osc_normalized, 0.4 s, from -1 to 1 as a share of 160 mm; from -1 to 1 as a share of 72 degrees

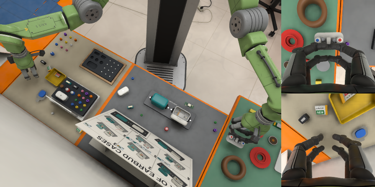R 417 -654 50, 13 -19 -97, 84 54 0, 22, tips 18 -19 146, 18 19 146, -18 19 147, -18 -19 147. L 604 317 65, 28 -13 -95, -42 -91 0, 4, tips 19 11 131, 18 -9 131, -18 -6 130, -18 6 130. Base. Camera 760 -78 853, -35 -4 -94, -12 99 0

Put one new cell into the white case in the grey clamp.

[-0.010, 0.013, 0.044, 0.000, 0.000, 0.000, 0.65, 0.000, 0.000, 0.000, 0.000, 0.000, 0.000, 0.000, 0.000, 0.000, 0.000, 0.000, 0.000, 0.000, 0.000, 0.000, 0.000, 0.000, 0.000, 1.00, 0.000, 0.000, 0.000, 0.000, 0.000, 0.000, 0.000, 0.000, 0.000, 0.000, 0.000, 0.000, 0.000, 0.000, 0.000]
